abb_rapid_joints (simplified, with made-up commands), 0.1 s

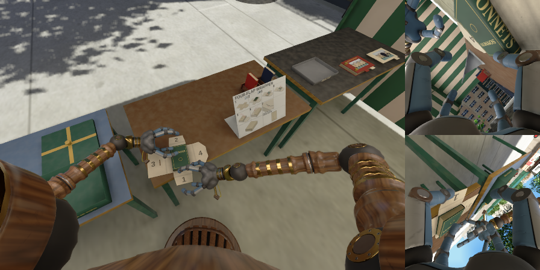R joints 43 61 -139 107 -19 -1 71, 395 112 80, -1 87 -50, 19 49 85, 116, tips 0 -68 179, 67 0 178, 0 67 179, -67 0 178. L joints 88 48 -116 88 126 -49 -100, 586 220 118, 30 -89 -34, -11 32 -94, 131, tips 0 76 178, 75 0 179, 0 -75 179, -76 0 179. Torso joints 556. Base. Camera 106 8 947, 55 5 -84, 9 -100 0
T_ROB_R: MoveAbsJ [43.0,61.3,-139.2,107.3,-18.8,-0.5,71.1], v10, fine, tool0;
T_ROB_R: g_MoveTo 115.9;
T_ROB_R: Set_thumb [0.0,-68.3,179.1];
T_ROB_R: Set_index [67.2,0.0,178.4];
T_ROB_R: Set_middle [0.0,67.2,178.6];
T_ROB_R: Set_ring [-67.1,0.0,178.4];
T_ROB_L: MoveAbsJ [88.0,48.4,-115.5,88.5,126.4,-49.3,-99.6], v10, fine, tool0;
T_ROB_L: g_MoveTo 131.1;
T_ROB_L: Set_thumb [0.0,75.6,178.5];
T_ROB_L: Set_index [75.2,0.0,179.2];
T_ROB_L: Set_middle [0.0,-75.1,179.2];
T_ROB_L: Set_ring [-76.2,0.1,178.6];
Set_torso [555.9];
Set_base [0.0,0.0,0.0];

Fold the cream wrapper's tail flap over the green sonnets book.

T_ROB_R: MoveAbsJ [43.3,59.7,-139.5,106.7,-18.6,-2.1,71.2], v100, fine, tool0;
T_ROB_R: g_MoveTo 116.1;
T_ROB_R: Set_thumb [0.0,-68.6,179.1];
T_ROB_R: Set_index [68.1,0.0,178.2];
T_ROB_R: Set_middle [0.0,67.5,178.4];
T_ROB_R: Set_ring [-67.4,0.0,178.4];
T_ROB_L: MoveAbsJ [87.9,48.0,-115.5,88.2,126.2,-49.1,-99.7], v30, fine, tool0;
T_ROB_L: g_MoveTo 131.5;
T_ROB_L: Set_thumb [0.0,75.1,179.1];
T_ROB_L: Set_index [75.5,0.0,179.2];
T_ROB_L: Set_middle [0.0,-75.5,179.2];
T_ROB_L: Set_ring [-76.4,0.5,178.8];
Set_base [-0.1,0.0,0.0];
